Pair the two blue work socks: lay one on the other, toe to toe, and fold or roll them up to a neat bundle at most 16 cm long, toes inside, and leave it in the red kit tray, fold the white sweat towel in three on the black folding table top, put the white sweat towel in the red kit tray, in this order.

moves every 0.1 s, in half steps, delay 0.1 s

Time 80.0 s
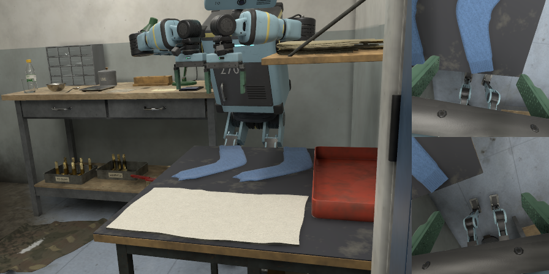C514 R484545621500600501408500539110e431500675 L514544577501600499408501539110e584497609

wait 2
B501497502
B502494505
B503492507
B505490509
B506487511
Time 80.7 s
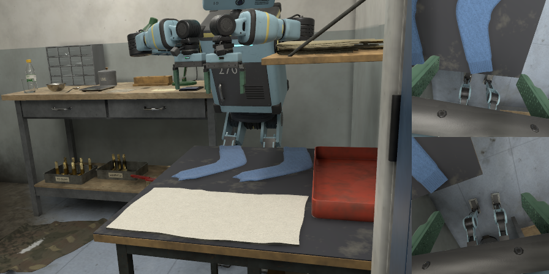C514 R483545620500600501408500538110e429500674 L514544577501600499407501537110e583497610

B506484514
B507482516
B508480518
B510477519
B511475521
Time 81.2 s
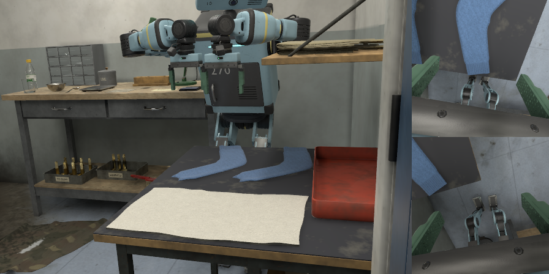C514 R480545617500600501405500532110e423500667 L513544575501600499405501531110e580497612

B511473523
B512472525
B513470526
B513468527
B514467529
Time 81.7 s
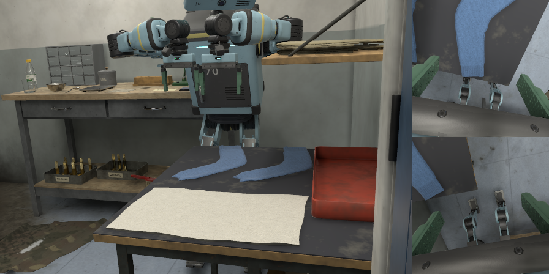C514 R473545610500600501403500524110e412500656 L510544572501600499403501523110e574497615

B515466530
B516464531
B516463532
B516463533
B516462533
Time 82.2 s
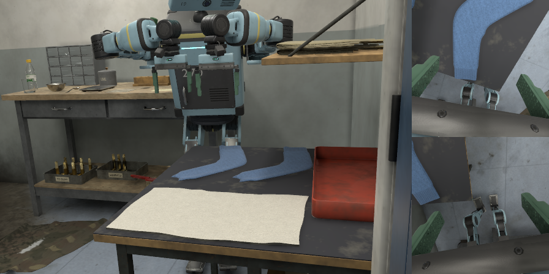C514 R466545602500600501401500512110e401500640 L508544568501600500401501511110e566497618

B517461534
B517461534
B517461534
B517461534
B517461534
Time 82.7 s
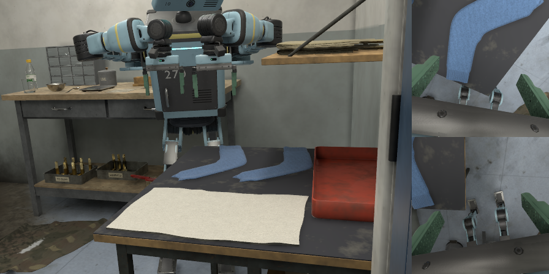C514 R460545591500600501400500499110e390500621 L505544563501600500400501498110e557497620

B516462533
B516462533
B516463533
B516464532
B515465530
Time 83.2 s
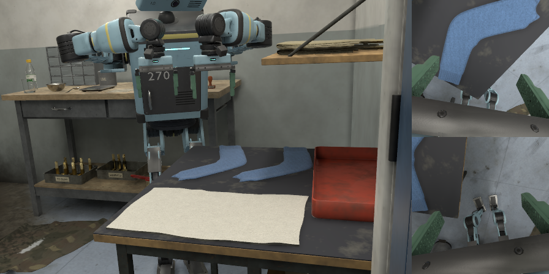C514 R456545581500600501401500486110e383500601 L504544559501600500401501485110e548497622

B515466529
B514467528
B513469527
B512471526
B512472524
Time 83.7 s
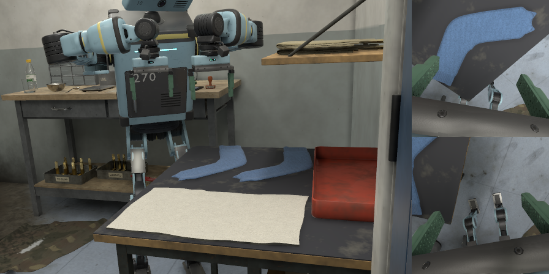C514 R453545571500600501403500475110e378500583 L503544554501600500403501474110e540497622

B511474522
B510476521
B509479519
B508481517
B507483514
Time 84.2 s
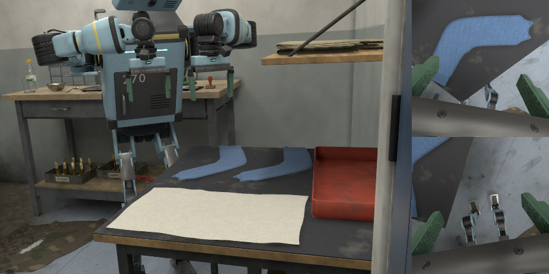C514 R451545564500600501405500468110e376500569 L503544551501600500406501467110e534497621

B506485512
B505488510
B504491509
B503493506
B501496504
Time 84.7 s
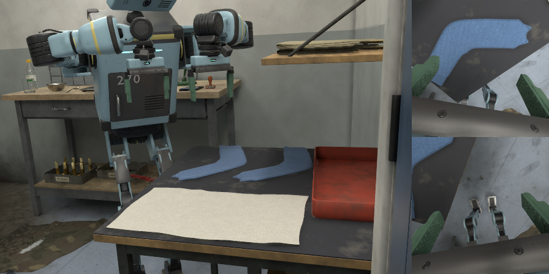C514 R451545560500600501407500464110e375500561 L503544549501600500407501463110e531497621

hold
hold
hold
hold
hold
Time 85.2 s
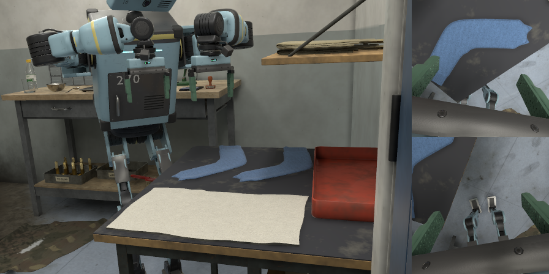C514 R451545560500600501407500463110e375500560 L503544550501600500407501462110e530497621

hold
hold
R493510520509502492488 L479510497497496513488
R482522545523504483475 L452522491494492526475
R469530571538510474500 L424530487490486542500
R460528590550518469477 L400530485489480556487
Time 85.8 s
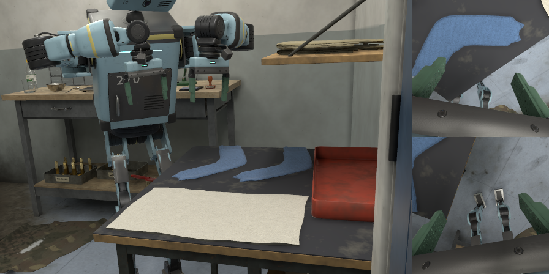C514 R450547564506599508407508465096e370504560 L499547549491600498409491460086e531500621

R458518598560526467500 L391520486492472567500
R459502594567534468488e382568530 L392502484496466573488
R465486578569542472500 L403484481500464574500
R472474558568546476487 L417472477506462573488
R480466533567550481500 L436462474509460573500
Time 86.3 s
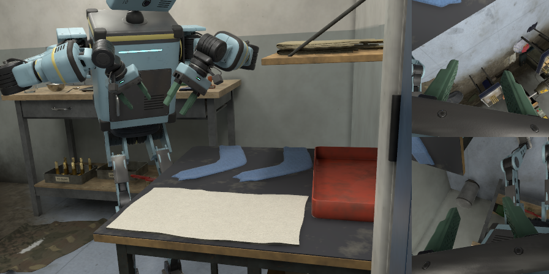C514 R439550588541576551411544507061e341522565 L471550544439577482444442441061e534518624

R488462511566554485488 L451452471511462570487
R493460489563556488500 L470444467514462570500
R495460469562556490500 L483442464517462570500
R496464446560558488500 L501442462520462569500
R495468430559560490500e445494543 L515440461521462568500
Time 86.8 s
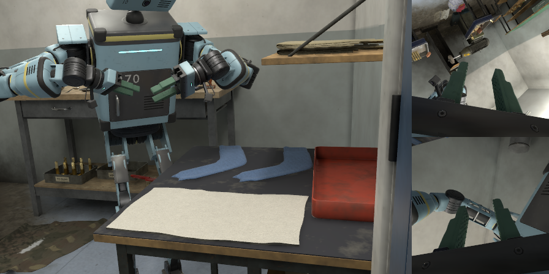C514 R436540589578535553438531572036e318529579 L459537536414530460512435425036e533534629

R492474414559560490500e455490538 L531442458522462569500e497538519
R490478402557562491500 L544444458524464570500
R485486392556562490500 L559450459525464572500
R477492385554562489500 L569458459525464572500
R470496382553562487500 L579468463525466572500
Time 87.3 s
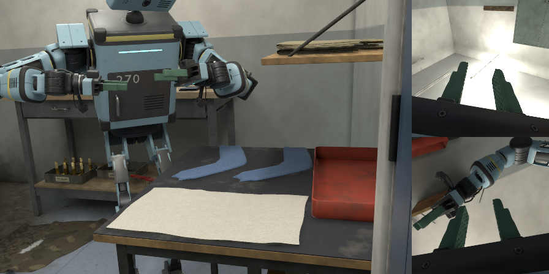C514 R433533568598510516485490598036e307527588 L466523526424491435564473428036e532544633

R465500381551560486500 L585476465525466572500
R460506384553560485500 L593488469528466572500
R454510387551560483500 L599500474528466572500
R452516393551558483500 L601518481530466570500
R451522400551556483500 L600534485532464567500
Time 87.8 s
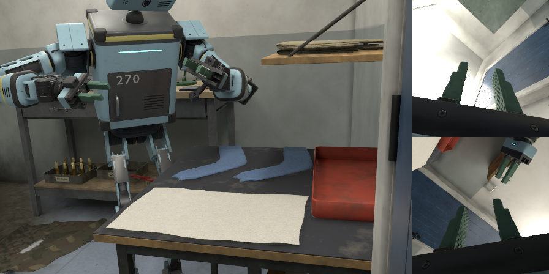C514 R424534536592503462533442575036e304527592 L489516516464472411580541455036e533549637

R452530412551556483500 L597548494536464565500
R454536424553556485500 L591564501539464565500
R460544439554552486500 L580580514543464560500
R468552454556550487500 L566590525548466557500
R477560472557546491500 L549598542555468555500
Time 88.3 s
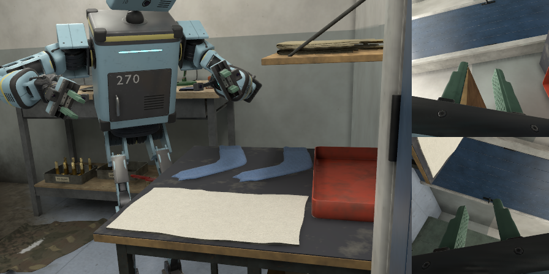C514 R409544511559524423546411508036e308528588 L517531516513501401538592505036e537547640

R488564490562542495500 L533600554558470552500
R499564510564536499500 L514598570562472548500
R509562529564530502500 L499594584564476545500
R515556544563524506500 L485580598564482539500
R522546558563518512500 L474564607565486535500
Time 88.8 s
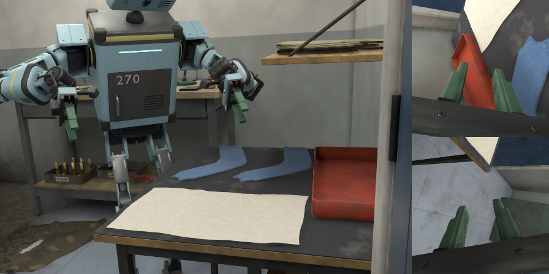C514 R406561510532566432534425443036e319531579 L525557532524560424485580558036e540546642

R527534567561512515500 L468546612563490531500
R526524575559508517500 L463532613563494528500
R522512579558502521500 L462516615563498522500e505488497
R517500578554498523500 L462500612558502521500e517470496
R512492563543496518500 L469492592547504516500e523464498
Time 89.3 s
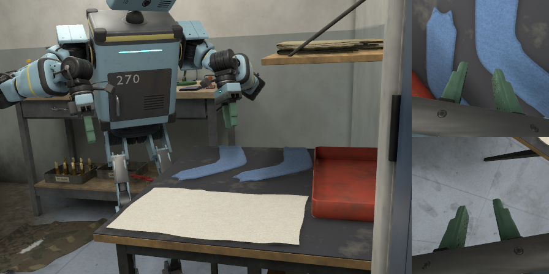C514 R413569529514596477533474409036e335531570 L516569563507596473463527589036e541545643

R505490544530496515500 L477488564532502512500e517470499
R500494521516498509500 L483492533518502507500e507482498
L493496508e503492497
R500502500 L500500500502500501500
hold
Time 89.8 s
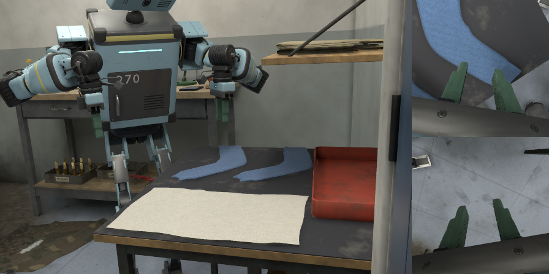C514 R414567539503600501537500407036e343530567 L510567578497600498463500593036e545539643

hold
hold
B500499502
B502496506
B505492513
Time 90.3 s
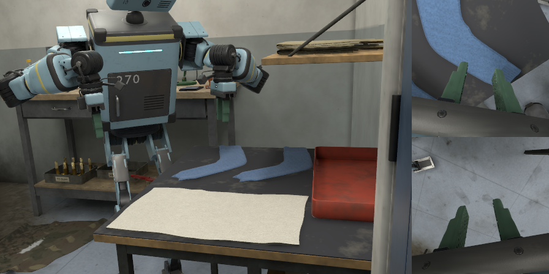C514 R414567539503600501537500407036e343530566 L511567578497600499463500593036e545539643

B507488521
B509484528
B512481534
B514477540
B516474545
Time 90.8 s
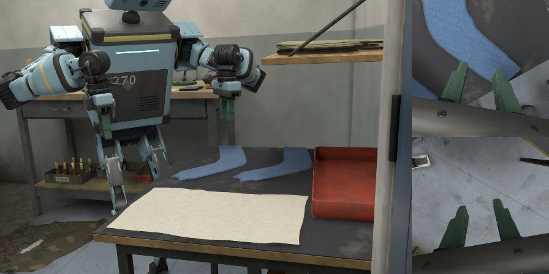C514 R423567532503600501546500411036e348530553 L515567580497600498454500589036e543539648

B517471550
B519469554
B520468558
B522466561
B522465563
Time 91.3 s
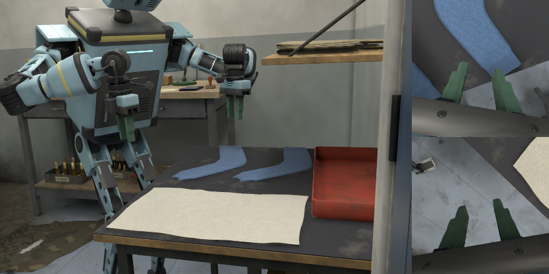C514 R442567519503600502563500423036e364530526 L522567585497600497437500577036e536539657

B523464564
B523464564
B523464564
B522464563
B521465561
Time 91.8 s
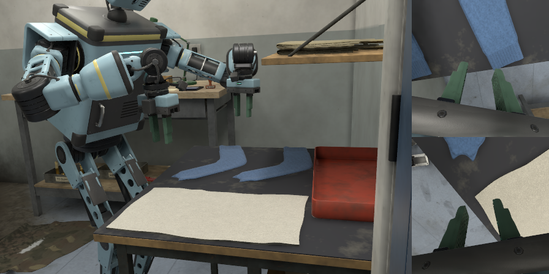C514 R468567509502600503580500440036e390530498 L530567593498600497420500560036e526539666

B521467558
B520469555
B518471551
B516474546
B514477541
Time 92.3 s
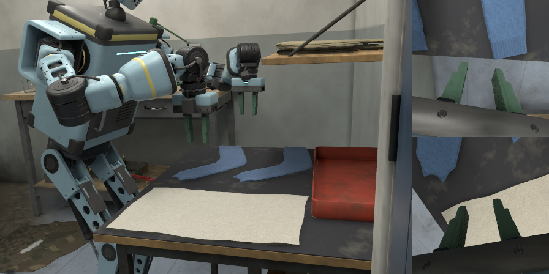C514 R492567506501600503591500459036e419530478 L535568601499600497409500541036e515539672

B511480535
B509484528
B507488522
B505491515
B503495508
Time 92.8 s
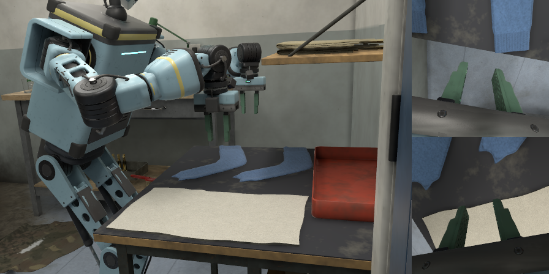C514 R505567507501600503595500469036e438530470 L537567606499600497405500531036e508539674

hold
hold
hold
R516518519500518497500 L523518483498498499500e507488492
R533538536501538496500 L547538464495494496500e514474483
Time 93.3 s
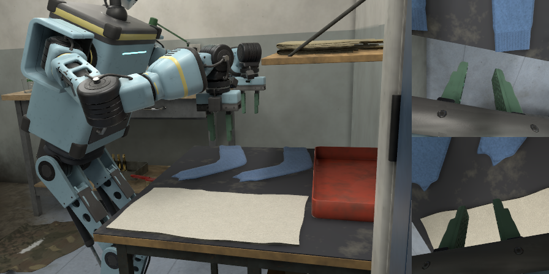C514 R506567508502600503595499468036e440530469 L537568606499600496405500530036e508539674

R545552549501550496500 L564550452492492491500e514480475
R548556554501556493500 L573554449490492484500
R550558559502558491500 L575558446488492477500
R550558556501558493500 L575558446487492475500
R542554549501552493500 L569556451491492489500
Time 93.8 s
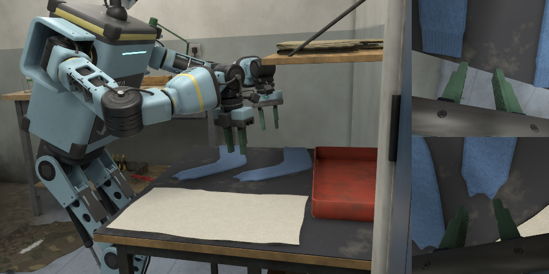C514 R519582522508600501568495427036e448539480 L555582593513599489404515523036e510537666

R537550542501546493500 L559552459496492505500
R528550532500534494500 L544550467500494513500
R514554517500516497500 L524554481501498514500
R506552505 L508550494504500511500
R502542501 L501542498
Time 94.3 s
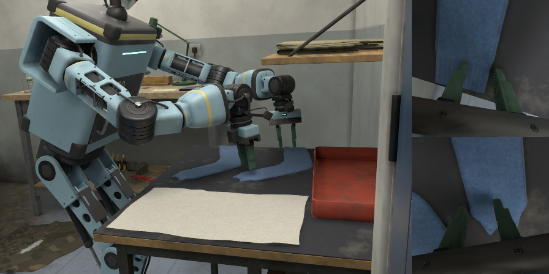C514 R526597530512599498542493410036e454547492 L567597585506599488402508518036e510538647

R500528500 L500528500500500500500
R500516500500500500500 L500524500
hold
hold
R500516497 L503522500
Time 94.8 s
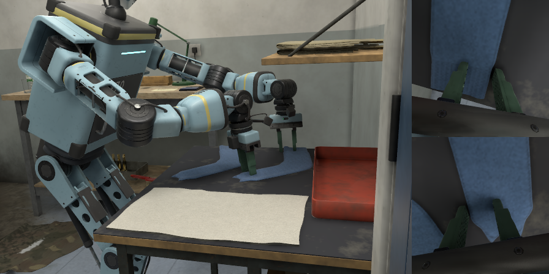C514 R526600530512599498542493410035e453549493 L567599585505599489402507518036e509538643

R502516494500500500490 L506520500498500499492
R504514493499500502490 L508518499
R503514490497500500490 L515516497500498497487
R508512481496500499490 L518516497
R510512479496502499490 L514514499500500497491
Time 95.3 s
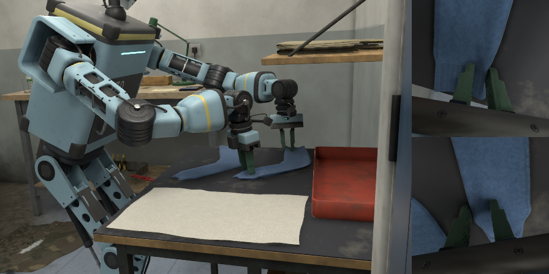C514 R526600531512599499542494410020e453549493 L568599585504599489402506518017e509538642

R507510485497500500493 L513512500
R506510484497500500491 L508512499500500500495
R505508488 L511510499
R503508490500500500495 L508508499
hold
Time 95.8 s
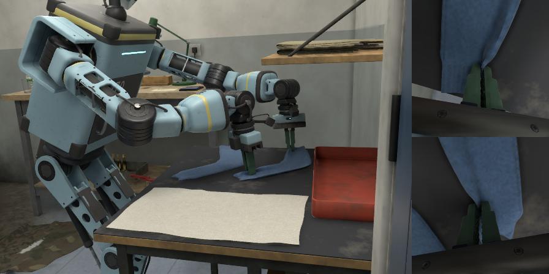C514 R527600528513599498542493410003e453548492 L570599584505599489402507518003e509537640

R500506494 L504506501500500500500
R493490496505496504500 L493494502500502503490
R484470497510488506500 L485476503502508504500
R490456494507476504500 L487460500501518490500
R496452489501464498500 L493454496498526472500
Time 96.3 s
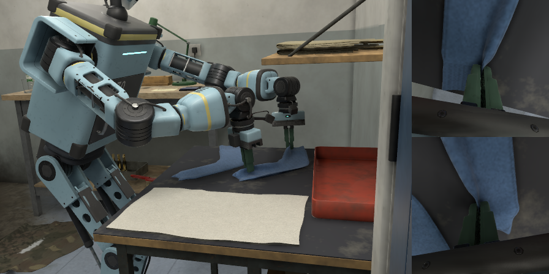C514 R526596527510599504548498412003e452547490 L569596584504599489403506523003e510537641

R499450489498454496500e502466476 L491454495497532461500
R499444486497446497500 L489444491496540455500
R492436485497448497500 L478436489496536462500
R480432486501462498500 L461434493496522486500
R471432488506474500500 L444434497498508511500
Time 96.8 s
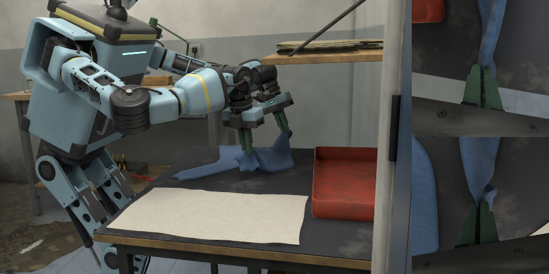C514 R524580523511599507581496441003e452539484 L564580582532593480422538550003e510538659

R462436492507482501500 L435434499499498528500
R458440493506488502500 L431438504500492534500
R461446496506490502500 L436444504501492533500
R470460498506492502500 L451458502502494525500
R483482498 L473480501501498514500
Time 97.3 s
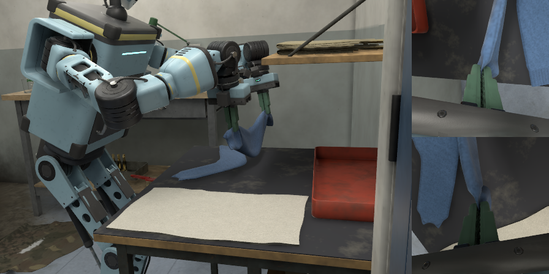C514 R514563521509599514588499453003e447533476 L547563583511597480414519547003e512533661

R496496499
L500500500
hold
hold
hold
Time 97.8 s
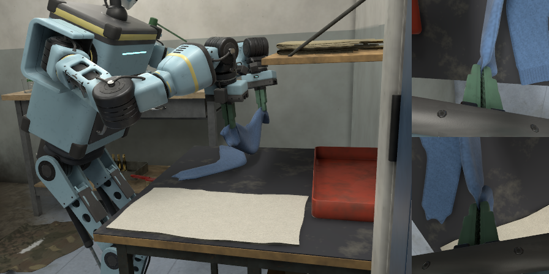C514 R513562521508598515589500453003e447532475 L545562583507598480413516546003e512532660

hold
hold
hold
hold
hold
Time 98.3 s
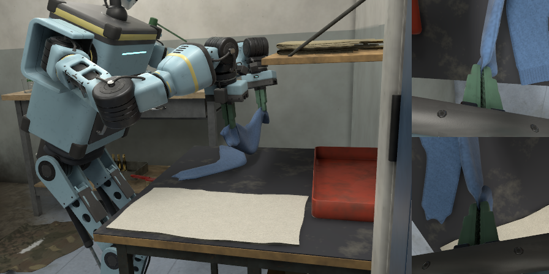C514 R513562521508598515588500453003e447532475 L545562583507598480413516546003e512532660

hold
hold
R489522504501500498500 L489522507499500510500
R477544509505500497500 L480544514498500517500
R468554512508500497500 L473554519497500521500
R467552514507502495500 L470552519497498519500
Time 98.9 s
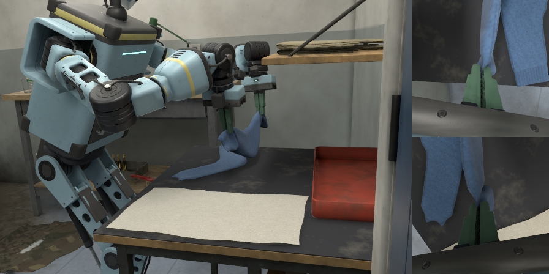C514 R511567522509598517588500453003e443535474 L543567584501598480412510546003e511535662

R464552517502512494500 L465552523498488511500
R459550520498526493500 L461550524496474502500
R452546525493538489500 L457546526495462493500
R449542525489544488500e467526495 L451542526498456487500e468532559
R449540525489546488500 L448540527497454485500
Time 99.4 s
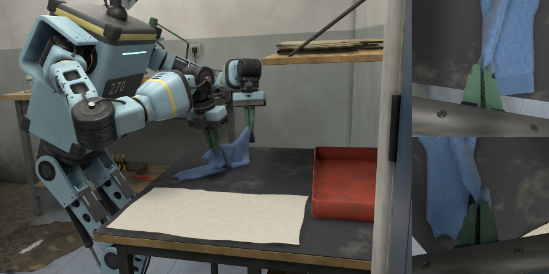C514 R500581527519597514578494438003e432544471 L533581590499597476405506530003e505546672

R449538525491544489500 L451538526496456486500
R458532525494532492500 L456532523498470490500
R465528520494516495500 L463526518499486492500
R469526518493506496500 L467524517501496493500
R469524518493502496500 L469522515501498493500
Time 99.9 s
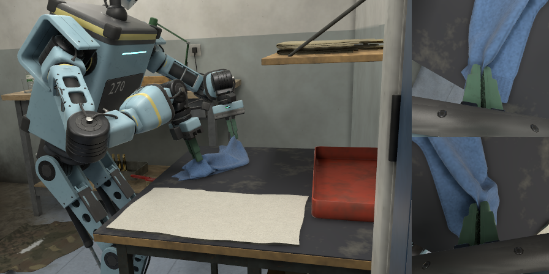C514 R488590534530595498554482418003e427552473 L520590597518595476402519499003e497553684

R469524518494500498500 L470522514500500494500
R473522516495500496500 L470520514500500494500
R481514513 L477510509
R491502511498500499516 L485502503500500497517
R495498509 L490498499
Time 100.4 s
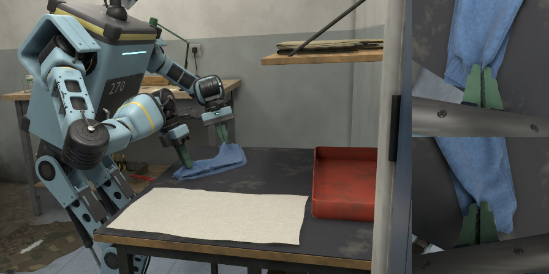C514 R480595538533594493552476418003e424557476 L512595600524594476403524498003e492556689

R495496509500500500526 L490498499502500501532
R494496510 L489496501
R492494512 L487492500500500500500
R490480512 L485480503
R488466511502508501503 L484466510499492502500
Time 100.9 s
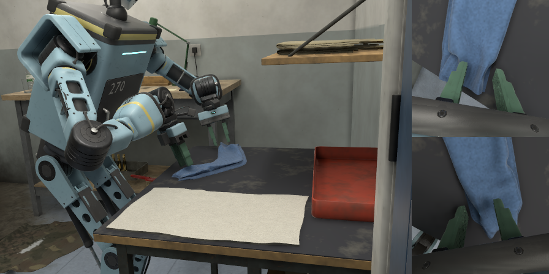C514 R478594541533594493552475418038e426558478 L509593600524594476403524498038e492556688

R492472501508536499500 L494470532493464508500
R496488486517566496500e495516512 L508484555487434512504
R495498478520582496500e497496495 L517492567484420515500
R497498473520584496505e508472481 L520494569483416517500
R498500472520582496500e512462474 L520494569483416517500
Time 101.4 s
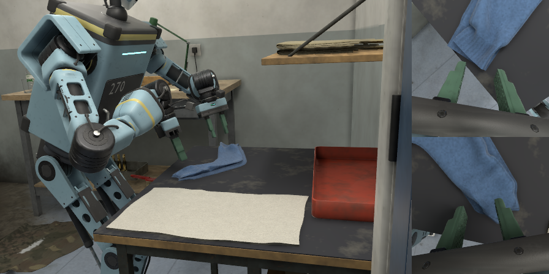C514 R476589540531594489513484402041e427559479 L509587611526594479411515456042e487556696

R497502473521582497500e507468477 L518496571484418518503
R495500475521584497500e503474481 L518496571486418517500
R495500475521582497505e500476482 L520496569484418515500
R495500475518578497500e496482483 L519496567484422515500
R496500480517570496500e495484488 L515496560488430514500
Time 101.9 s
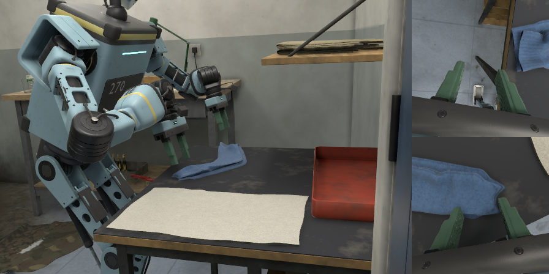C514 R475589532524596484439502421051e428551473 L514586630526595484469493405045e477553709

R499500489510544498500e497490492 L508496536493458508500
L504500511497486503500
R500500500
hold
R500502500
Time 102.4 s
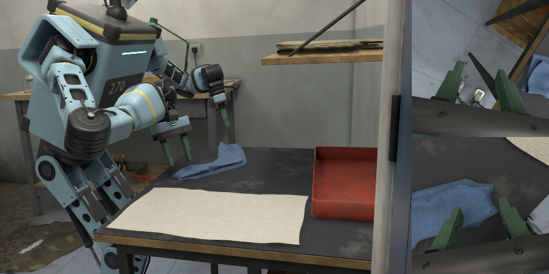C514 R475589529520597484416508446051e428549472 L516585638524596487502486401045e474551714

R502518501
R503534503
R503538503
R502534501
R500530500
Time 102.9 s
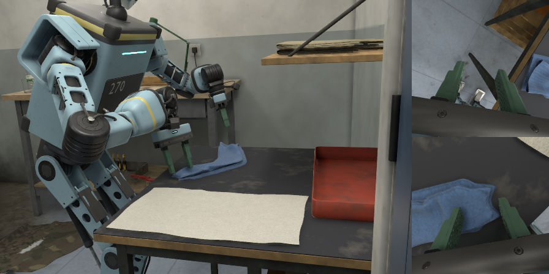C514 R475596530520597484416508446051e426551473 L516585638524596487502486401045e474551714

R501526498
R504516501
R507510504501500498487 L500500500
R510510506
R513510509503500497475
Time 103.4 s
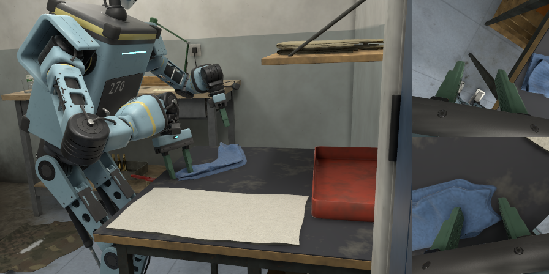C514 R475599530519597483416507446043e426553473 L516585638525596487502486401045e474551714

R516510509
R513508506501500498490
R512508508501500498490
R510510506500500500492
R510510506500500500493
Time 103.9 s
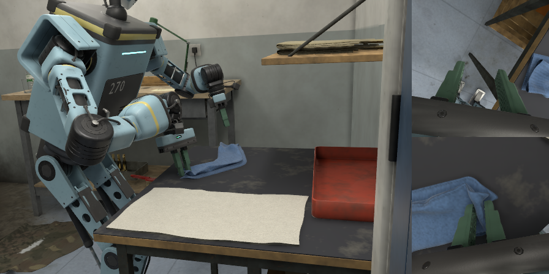C514 R478599532521597484416509446009e428554475 L516585638524596487502486401045e474551714

R509510505
hold
R506506502
R508486507496494499500e519492503
R509462511490488499500e538482508
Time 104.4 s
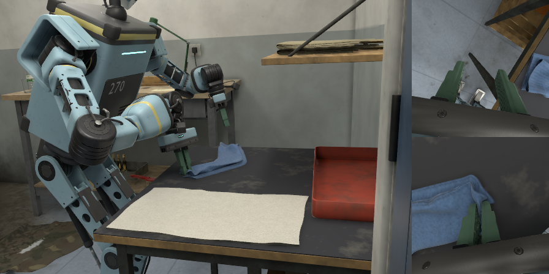C514 R480599533520597483417508445005e429554476 L516585638524596487502486401045e474551714

R514442520484484500500e562464514
R521434531483480501500e584444522
R532430546482478500500e601426536
R541434559482476500500e609412551
R548442570480476502500e606404567
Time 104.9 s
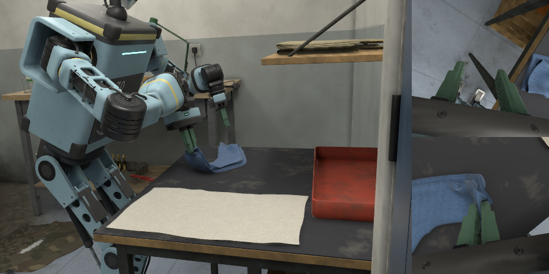C514 R486582542525593473428499431005e448542481 L516585638525596487502486401045e474551714

R551456575480476502500e596402582
R556470579483476501500e581402590
R556486582485476503500e566414596
R559500582483476501500e549448600
R557514581483474501500e533484600
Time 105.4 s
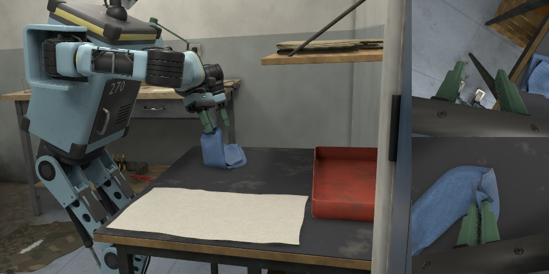C514 R501574563531588463446485418005e472516504 L516585638524596487502486401045e474551714

R554532578485472503500e523506593
R550550571485472503500e514518588
R540562555487474502500
R530566542489476504500
R518566526490478502500
